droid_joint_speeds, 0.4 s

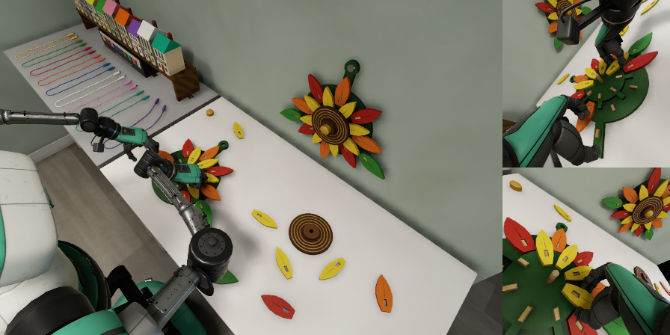R joints 84 -5 -89 83 37 -100 102, 484 140 39, 0 0 -100, 95 -32 0, 31, tips 15 21 124, 24 66 126, 6 68 125, -10 43 56, -22 42 51. L joints 39 106 -47 124 97 -31 -7, 428 347 68, 1 0 -100, -88 47 -1, 56, tips 15 -11 124, 24 -82 125, 6 -82 126, -10 -40 66, -22 -39 60. Torso joints 205. Base. Camera 246 -397 855, 43 44 -79, 71 -70 0

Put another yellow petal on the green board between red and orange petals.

[-0.01, 0.00, -0.01, -0.01, -0.01, 0.01, 0.00, 0.65, -0.004, -0.034, 0.005, 0.001, 0.017, 0.004, 0.002, 0.019, 0.005, 0.000, 0.000, 0.000, 0.000, 0.000, 0.000, 0.00, 0.00, 0.00, 0.01, 0.00, 0.00, 0.01, 0.38, -0.001, 0.005, 0.000, 0.000, -0.004, 0.000, 0.000, -0.006, 0.000, 0.000, 0.000, 0.000, 0.000, 0.000, 0.000, 0.000, 0.000, 0.000, 0.000]
